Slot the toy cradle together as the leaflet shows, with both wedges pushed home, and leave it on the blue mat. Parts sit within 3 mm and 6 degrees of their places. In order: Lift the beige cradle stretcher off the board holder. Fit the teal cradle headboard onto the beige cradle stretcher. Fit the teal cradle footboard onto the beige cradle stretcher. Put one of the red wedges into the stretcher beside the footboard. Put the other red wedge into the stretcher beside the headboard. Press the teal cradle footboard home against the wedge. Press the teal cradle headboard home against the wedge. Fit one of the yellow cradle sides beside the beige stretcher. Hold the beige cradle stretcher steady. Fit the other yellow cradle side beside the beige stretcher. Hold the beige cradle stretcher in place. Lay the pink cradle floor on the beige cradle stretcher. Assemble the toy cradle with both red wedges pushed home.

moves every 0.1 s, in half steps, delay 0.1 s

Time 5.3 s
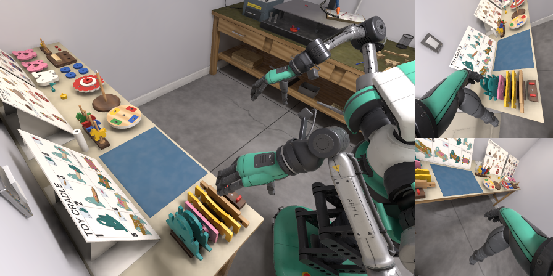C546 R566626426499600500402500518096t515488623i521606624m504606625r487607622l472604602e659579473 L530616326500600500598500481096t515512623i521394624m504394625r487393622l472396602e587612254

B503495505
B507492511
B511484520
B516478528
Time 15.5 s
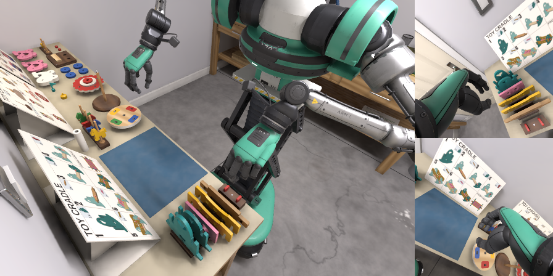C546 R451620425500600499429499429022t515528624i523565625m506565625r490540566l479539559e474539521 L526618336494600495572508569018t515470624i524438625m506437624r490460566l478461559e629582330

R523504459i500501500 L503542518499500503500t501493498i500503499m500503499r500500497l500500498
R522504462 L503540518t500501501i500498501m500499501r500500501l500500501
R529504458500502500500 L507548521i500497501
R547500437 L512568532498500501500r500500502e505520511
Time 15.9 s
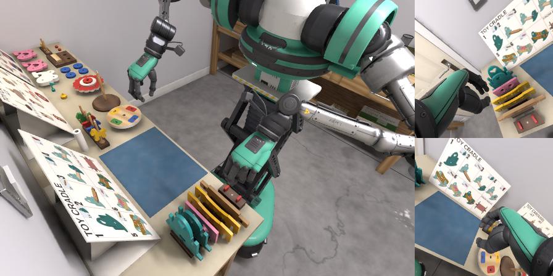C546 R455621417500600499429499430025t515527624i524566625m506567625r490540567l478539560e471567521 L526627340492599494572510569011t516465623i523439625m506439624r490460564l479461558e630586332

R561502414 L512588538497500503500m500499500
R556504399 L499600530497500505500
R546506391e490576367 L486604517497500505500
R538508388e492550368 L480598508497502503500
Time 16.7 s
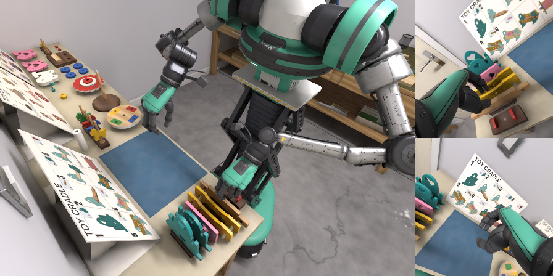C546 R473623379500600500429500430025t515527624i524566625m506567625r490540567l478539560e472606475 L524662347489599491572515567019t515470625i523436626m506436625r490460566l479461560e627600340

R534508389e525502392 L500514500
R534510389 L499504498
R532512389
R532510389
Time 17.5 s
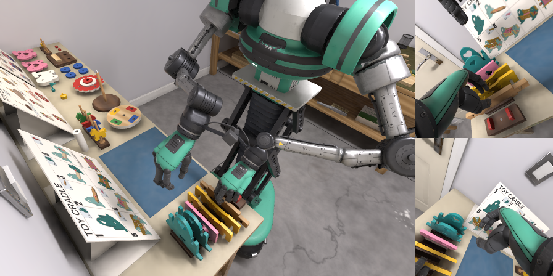C546 R488628333499600501428500430025t515527624i524566625m506567625r490540567l478539560e487602432 L523666347489599490572515568019t515470625i523436626m506436625r490460566l479461560e626602341

R518542431e522458449
R510544457e511470469
R504536478e502482487
R498528494e496492499
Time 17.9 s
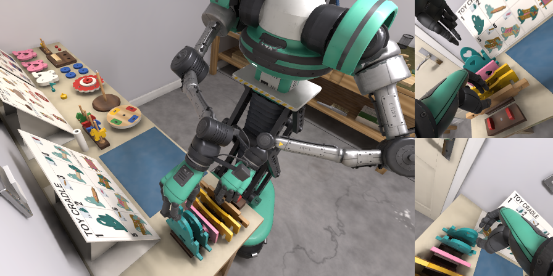C546 R493635318499600501428499430025t515527624i524566625m506567625r490540567l478539560e493594420 L523666347489599490572515568019t515470625i523436626m506436625r490460566l479461560e626602341

R497516499497500499500e494496502
R498508501
hold
hold
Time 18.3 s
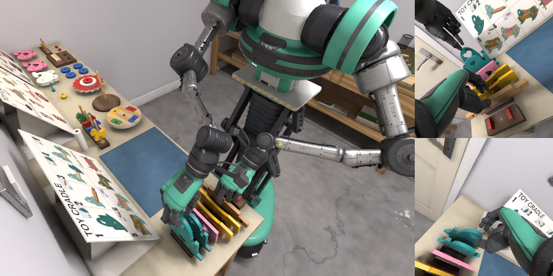C546 R493639317499600499428499430025t515527624i524566625m506567625r490540567l478539560e492592419 L523666347489599490572515568019t515470625i523436626m506436625r490460566l479461560e626602341

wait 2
R500502500 L501502502
R499506498499500498500e496494499 L503506501500498500500
R501512496e496490501 L503510503
R499516496497500499500e496492499 L503516503501498497500
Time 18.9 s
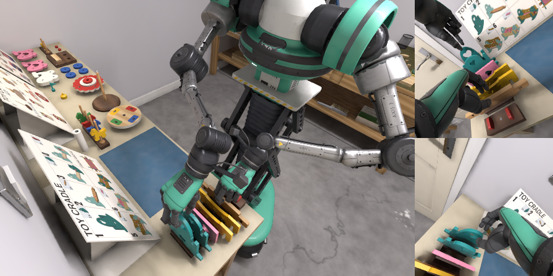C546 R493640317500600499428499430025t515527624i524566625m506567625r490540567l478539560e492592419 L523666347489599490572515568019t515470625i523436626m506436625r490460566l479461560e626602341

R501518497e499496498 L503520503
R500520500e497498499 L503522503
R500514500e497494499 L501520502
R500510500e497494499 L500518500
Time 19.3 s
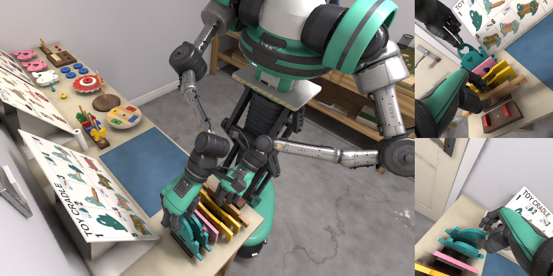C546 R493644317500600498428499430025t515527624i524566625m506567625r490540567l478539560e491591419 L524670348490599491571514569019t515470625i523436626m506436625r490460566l479461560e626603342

L500512500
L501510502
L500504500500498500500
hold
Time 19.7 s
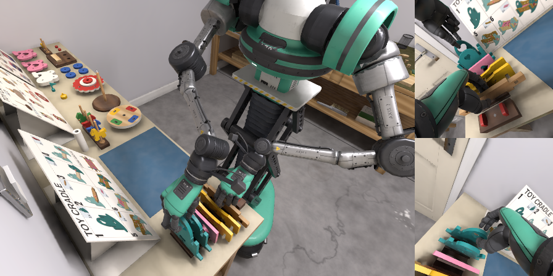C546 R493645316500600498428499430025t515527624i524566625m506567625r490540567l478539560e491590419 L524673348490599491572514569019t515470625i523436626m506436625r490460566l479461560e625605343

hold
Rt500503500i500498500m500497500 Lt500496500i500504500m500503500
Rt500505500i500495500m500495500 Lt500493500i500506500m500505500
Rm500495500 Li500506500m500505500
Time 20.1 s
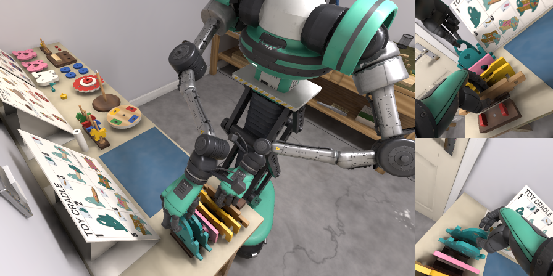C546 R493645316500600498428499430022t515529624i524565625m506565625r490540567l478539560e491590419 L524673348490599491571514569015t515468625i523438626m506438625r490460566l479461560e625605343

Rt500504500i500495500m500495500 Lt500494500i500506500m500505500
Rt500504500i500495500m500495500 Lt500498499i500502499m500501500
Rt500504500i500495500m500495500 Lt500493497i499504498m500502498r500500499l500500499
Rt500504500i500495500m500495500 Lt501488496i499505498m500504498r500500497l500500497
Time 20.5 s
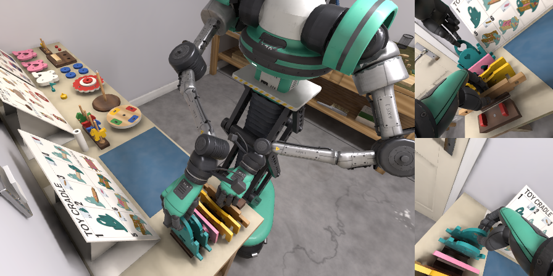C546 R493645316500600498428499430010t515534624i524559625m506558625r490540567l478539560e491590419 L524673348490599491571514569009t515466625i524442626m506441626r490460566l479461560e625605343

Rt500504500i500495500m500495500 Lt501486496i499506498m500505498l501500497
Rt500501500i500497500m500499500 Lr500500497
Rt500506498i499498499m500498498r500500499l501500499 Lt501488496i499507498r500500497l501499498
Rt501511496i499497498m500496497r500500497l501500497 Lr500500497l500500498
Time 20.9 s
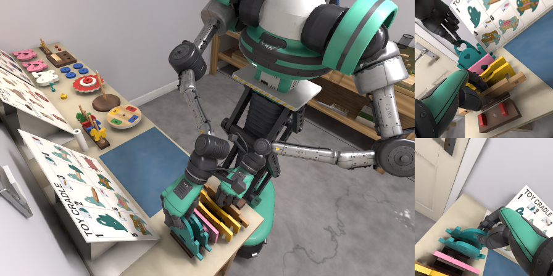C546 R493645316500600498428499430006t515534625i524555626m506556626r490540567l478539560e491590419 L524674348490599491571514569008t515464625i524441626m507441625r490460563l479461557e625605343

Rt501513495i499495497m500495497 Lr500500497l500500498
Rt501511496r500500497l501500497 Lr500500497l500500498
Rt501511497m499494498r500500497l501500497
Rr500500497 Lr500499497l500499498
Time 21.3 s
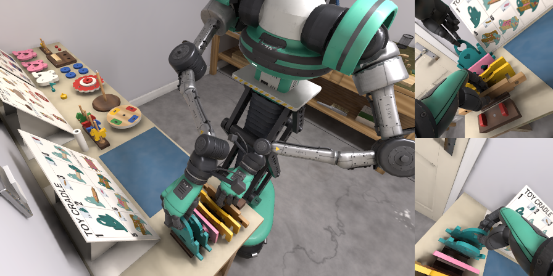C546 R493645316500600498428499430005t515536624i524556625m507556625r490540563l479539557e491590419 L524674348490599491571514569008t515464625i524442626m507441625r490460559l479460554e625605343

Rr500500497l500500498
hold
R500498500r500501497l500500498 L500498500t502488496r499499499l500499499
R500492500 L500492500
R498480501e487484500 L500484500
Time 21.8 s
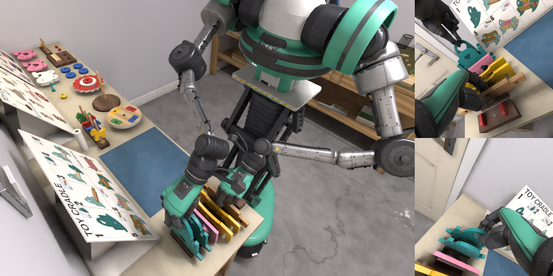C546 R493645316500600498428499430005t515536624i524556625m506556626r490540559l479539554e491590419 L524674348490599491571514569008t515464625i524442626m507441625r490459557l478459552e625605343

R497462503t501512496r499501498l500501499e476466497 L500472500r500498499
R494444506e466448498 L501462502
R485426511e458440505 L500454500
R476414518501502497500m500494497r500502499l500501499e454440514 L501452502
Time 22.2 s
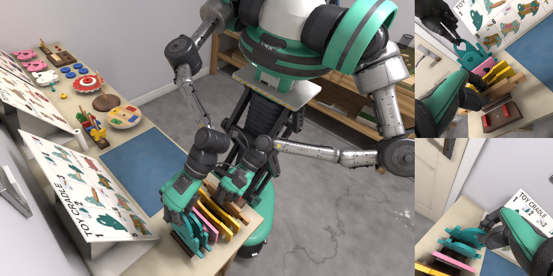C546 R493638317500600498428499430004t515536624i524556625m506556626r490541557l478540552e487584419 L524668348490599491571514569008t515464625i524442626m507441625r490457556l478458551e626603342

R469414529501506497500e456454520 L501454502498500501500
R465420536501512497500e461464523 L502456499497500505500
R464438545503522497500 L503464497491500511500
R465452549503532495500 L503472497485500519500
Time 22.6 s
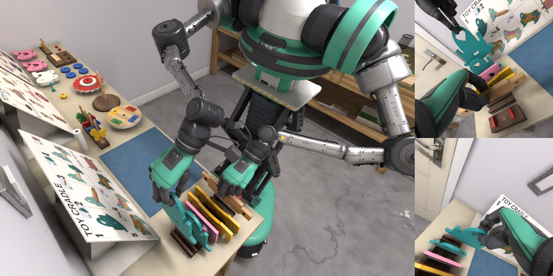C546 R487622322501600498426499433004t515536624i524556625m506555626r490543556l478541551e478574422 L524659348488599490571515569007t515464625i524442626m507441625r490457556l478458551e627600340

R466464552503538495500 L505478496479498527500
R464466553503540497500 L506482494476498531500
R465468555505540496500 L506484494475498533500
R466468552503540497500 L505486494475498533500e518502511
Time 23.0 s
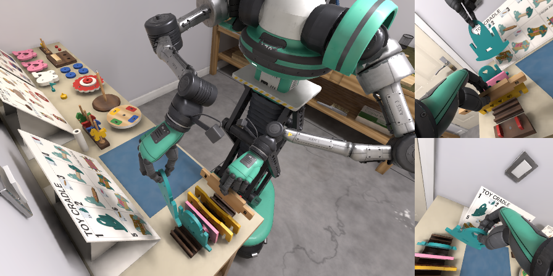C546 R480614332503600499412502453004t515536624i524556625m506555625r490543556l478541551e473572427 L525654346472593477566536566007t515464625i524442626m507441625r490457556l478458551e632599342

R471472549503538495500 L505486494477498532500
R480476544503538495500e489478505 L504486492477498532500
R493486538505540496500e495470497 L505488494475498533500
R507490529505540496500e503470489 L505486494475498533500
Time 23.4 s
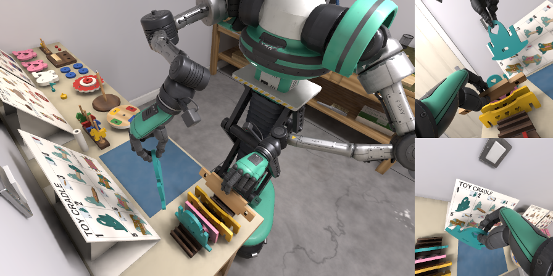C546 R474608342507600499403506479004t515536624i524556625m506555625r490543556l478541551e470570430 L525651344453579461554561559007t515464625i524442626m507441625r490457556l478458551e635600344

R515494522503540495500e508478485 L505486494475498533500
R517496520503540495500e510480484 L506488492475498533500
R517498522503540497500e510480484 L504488492475498533500
R517496522505538496500e510478484 L502488493475498533500
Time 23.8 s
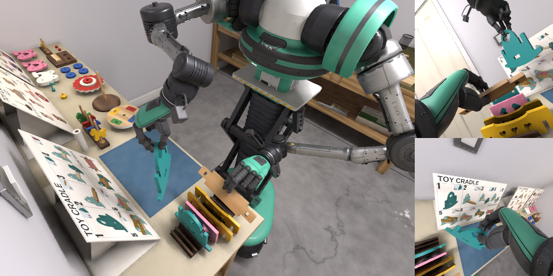C546 R476607348509600499401509507004t515536624i524556625m506555625r490543556l478541551e470565428 L525647343438558448537581546007t515464625i524442626m507441625r490457556l478458551e635604347

R519496521503538495500e508482487 L502488493474498531500
R519496521503538495500e507476489 L502488493474498531500
R522496523503534495500e503468497 L501486491477498532500
R525496526503526497500e501466497 L501490491477498532500
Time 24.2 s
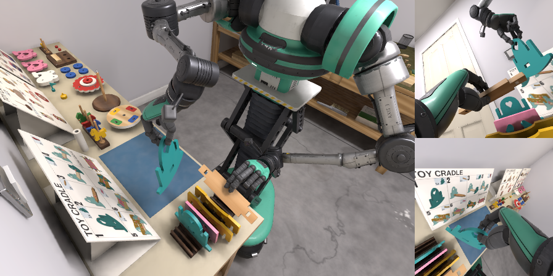C546 R480606352512599498407512534004t515536624i524556625m506555625r490543556l478541551e472561426 L525644341428533438517594530007t515464625i524442626m507441625r490457556l478458551e632608350

R527496525501516497500e498470501 L500488492476498531500
R526500523501508497500e497478503 L496490493477498528500
R517498516e497480505 L482486497482498522500
R509496510e499482503 L471484501488500516500
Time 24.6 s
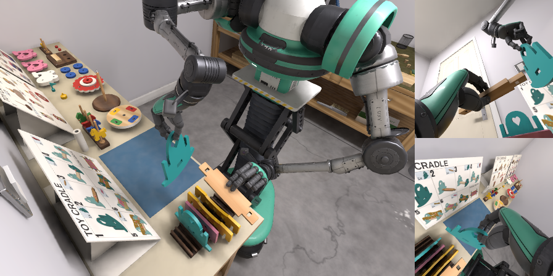C546 R485606357513599497412513546004t515536624i524556625m506555625r490543556l478541551e471555426 L525641339425506434495599514007t515464625i524442626m507441625r490457556l478458551e626614352

R504500505500500500500e500490500 L463486503
R501502502e500500500 L464492505499500503500
Re501498497 L472488505
L484494503e487498504
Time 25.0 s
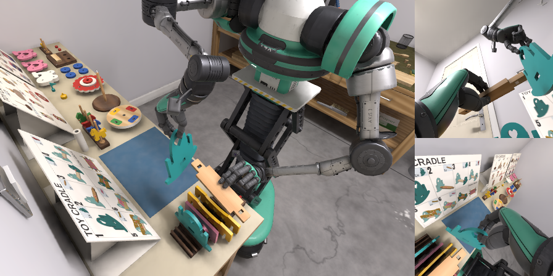C546 R487606358513599497412513547004t515536624i524556625m506555625r490543556l478541551e471553426 L518638339425496434488599508007t515464625i524442626m507441625r490457556l478458551e619617353

L494500502
hold
hold
hold
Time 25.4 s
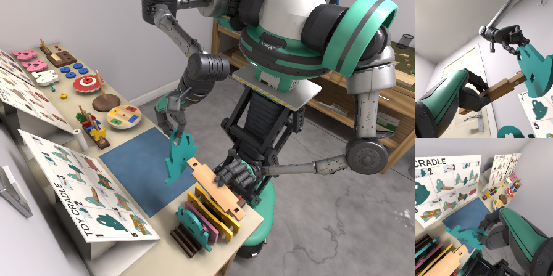C546 R487606358513599497412513547004t515536624i524556625m506555625r490543556l478541551e471552426 L516637340425496434488599508007t515464625i524442626m507441625r490457556l478458551e617617354

hold
hold
hold
L497498499
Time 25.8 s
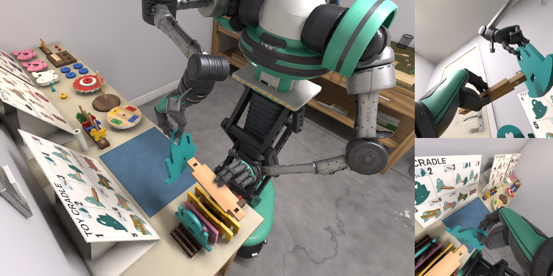C546 R487606358513599497412513547004t515536624i524556625m506555625r490543556l478541551e471552426 L516637340425497434488599509007t515464625i524442626m507441625r490457556l478458551e617617354

L492500496500502500500
L484500495500504500500
L480500496500504500500t503489496i498507497m499506497
L480502498500504500500
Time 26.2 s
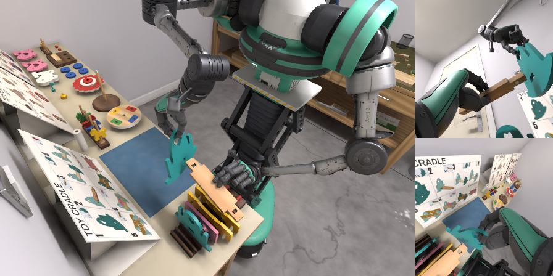C546 R487606358513599497412513547004t515536624i524556625m506555625r490543556l478541551e471552426 L515637339424496435488599509007t515464625i524442626m507441625r490457556l478458551e616617353

L484502501
L485502500
L489500497m500503499
L492502496497498499500
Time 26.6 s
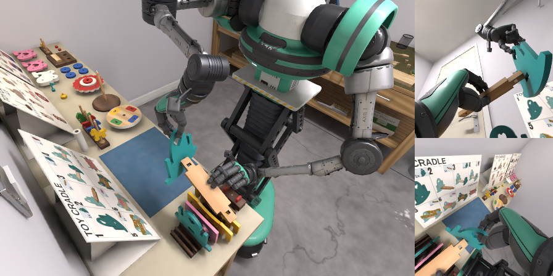C546 R487606358513599497412513547004t515536624i524556625m506555625r490543556l478541551e471552426 L511638339423496437488599509007t516465624i523442625m506442624r490457556l478458551e613618354

L496504499497496499500
L500504506497492499500
L504502513495486497500
L507496521492480494500t501488497m500504498
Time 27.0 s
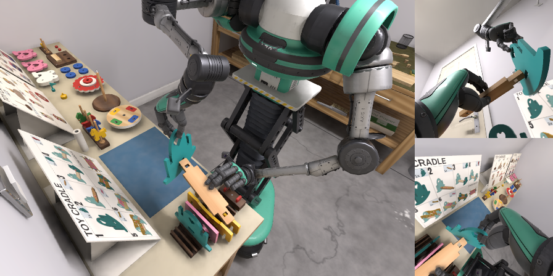C546 R487606358513599497412513547004t515536624i524556625m506555625r490543556l478541551e471552426 L510638338425496435489599507008t516465624i523442625m506442625r490457556l478458551e612619355

L506492525489478493500
L506490527489476493500
L506490525489476493500
L504488526489476493500
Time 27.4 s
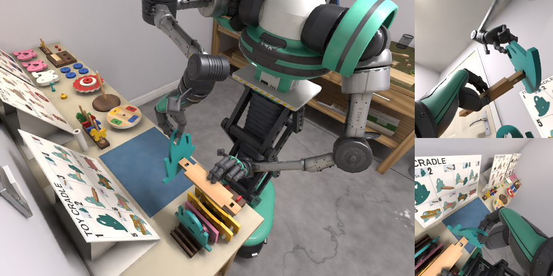C546 R487606358513599497412513547004t516536624i524556625m506555625r490543556l478541551e471552426 L512637343435495424493600499008t516465625i523442625m507442625r490457556l478458551e611621359

L503490522489480493500
L500490519491486492500
L498490515491490492500
L497490511494494494500
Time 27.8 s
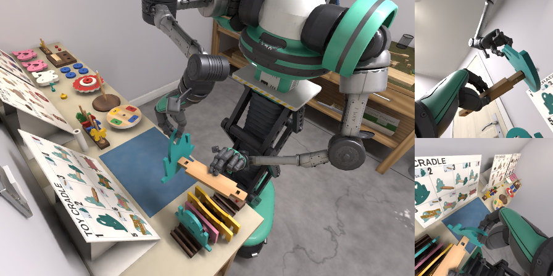C546 R487606358513599497412513547004t516536624i524556625m506555625r490543556l478541551e471552426 L513635347446493416499600492008t516465625i523442625m507442625r490457556l478458551e610623362

L498494507496498495500
hold
hold
hold
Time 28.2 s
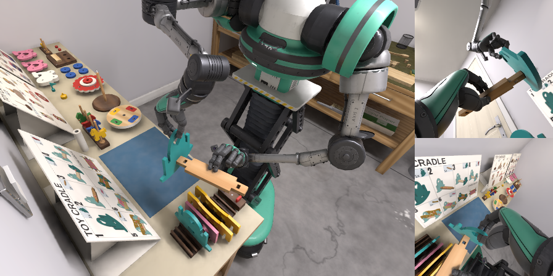C546 R487606358513599497412513547005t516536624i524556625m506555625r490543556l478541551e471552426 L512634349448492415503599489008t516465625i523442625m507442625r490457556l478458551e610623362

L504498499
L507500496501500502500
L513502494501498504500
L516502491503500503500
L517502488504502505500
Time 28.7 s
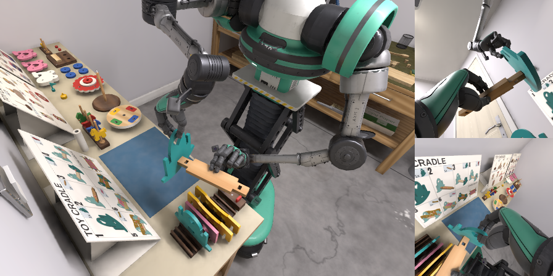C546 R487606358513599497412513547004t516536624i524556625m506555625r490543556l478541551e471552426 L514634348448492415502599489008t516465625i523442625m507442625r490457556l478458551e610623362

L518504484504506507500
L511506482507512508500
L505506477511518507500t500488496i499506498
L499504475513524508500
